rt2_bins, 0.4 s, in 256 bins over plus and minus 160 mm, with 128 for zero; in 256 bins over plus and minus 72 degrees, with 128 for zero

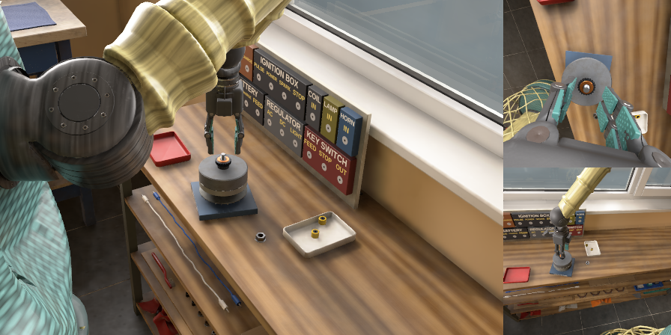R 649 -359 169, 0 0 -100, 4 -100 0, 48. Base. Camera -564 -397 898, 84 -2 -55, -1 -100 2

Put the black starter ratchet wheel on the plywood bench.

0 131 129 99 128 128 128 155 128 128 128
